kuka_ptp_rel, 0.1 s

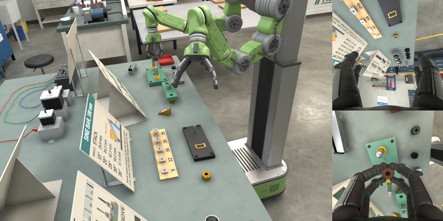R joints 11 -4 81 39 115 154 -59, 526 -281 134, 1 0 -100, -96 28 0, 4, tips 19 -9 146, 18 11 146, -18 12 146, -18 -12 146. L joints 14 8 53 85 88 149 55, 535 436 284, 30 57 -77, -88 47 0, 126, tips 18 74 147, 18 -74 147, -18 -74 147, -18 74 147. Torso joints 755. Base. Camera 830 1263 737, -18 -82 -54, -96 26 -8

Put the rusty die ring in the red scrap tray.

R: PTP_REL {A1 2.71, A2 -1.52, A3 1.05, A4 1.17, A5 -1.41, A6 1.65, A7 3.23}
R: GRIP(0.0)
L: PTP_REL {A1 0.01, A2 0.06, A3 0.11, A4 -0.13, A5 -0.07, A6 0.08, A7 -0.10}
